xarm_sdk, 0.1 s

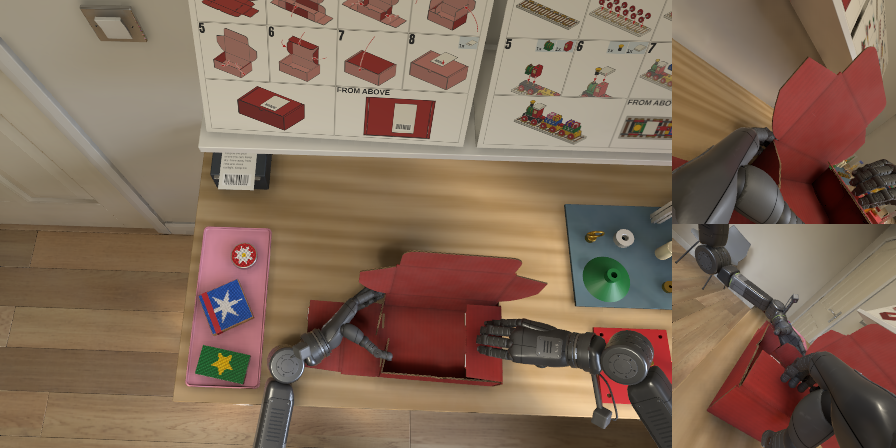R 540 -83 93, 12 29 -95, -4 96 29, 65, tips 15 7 125, 21 87 126, 4 87 125, -12 87 122, -27 88 110. L 565 130 61, 4 -99 -10, -100 -4 -2, 96, tips 30 20 118, 21 -114 119, 4 -113 121, -12 -108 121, -28 -106 101. Base. Camera 369 202 1163, 33 6 -94, 16 -99 -1
right.set_servo_cartesian([540.1, -83.4, 92.8, 162.8, 7.4, 179.9])
right.set_gripper_position(573)
right.move_thumb(15.2, 7.4, 124.6)
right.move_index(20.7, 87.3, 125.8)
right.move_middle(4.2, 86.9, 125.1)
right.move_ring(-12.1, 87.3, 121.8)
right.move_little(-26.8, 87.8, 109.6)
left.set_servo_cartesian([564.7, 129.6, 61.0, -167.3, -84.3, -100.6])
left.set_gripper_position(850)
left.move_thumb(30.2, 20.4, 118.0)
left.move_index(20.9, -114.2, 119.2)
left.move_middle(3.9, -113.4, 121.2)
left.move_ring(-12.2, -108.4, 120.6)
left.move_little(-28.3, -105.9, 101.3)
base.move(0.0, 0.0, 0.0)

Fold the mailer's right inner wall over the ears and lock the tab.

right.set_servo_cartesian([539.8, -70.4, 76.1, 165.4, 7.5, 180.7])
right.set_gripper_position(503)
right.move_thumb(15.2, 11.4, 124.6)
right.move_index(20.8, 83.8, 125.2)
right.move_middle(4.2, 82.0, 125.1)
right.move_ring(-12.1, 82.3, 121.7)
right.move_little(-27.9, 85.7, 109.6)
left.set_servo_cartesian([563.7, 128.9, 55.9, -159.3, -83.7, -108.7])
left.move_thumb(15.0, 21.6, 117.3)
left.move_index(21.3, -113.3, 119.6)
left.move_middle(3.8, -113.3, 121.3)
left.move_ring(-12.3, -108.5, 120.6)
left.move_little(-28.3, -105.9, 101.5)
base.move(0.0, 0.1, 0.0)
